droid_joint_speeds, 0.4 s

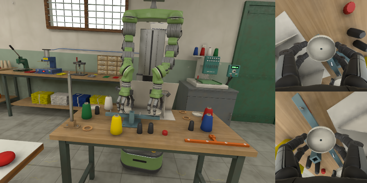R joints -14 16 34 32 149 100 5, 566 -78 93, 0 0 -100, -93 38 0, 72, tips 19 -45 147, 18 44 147, -18 43 147, -18 -44 146. L joints -10 6 36 46 146 107 -46, 539 119 94, 0 0 -100, 93 -37 0, 71, tips 19 44 146, 18 -43 147, -18 -43 147, -18 44 147. Torso joints 833. Base. Camera 1458 158 452, -95 -17 -25, -19 98 6

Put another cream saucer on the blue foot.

[-0.01, 0.00, -0.03, 0.00, 0.02, -0.04, 0.03, 0.54, 0.000, 0.000, 0.000, 0.000, 0.000, 0.000, 0.000, 0.000, 0.000, 0.000, 0.000, 0.000, 0.00, -0.02, -0.02, 0.01, 0.02, -0.03, -0.01, 0.55, 0.000, 0.000, 0.000, 0.000, 0.000, 0.000, 0.000, 0.000, 0.000, 0.000, 0.000, 0.000, 0.000, 0.000, 0.000, 0.000]
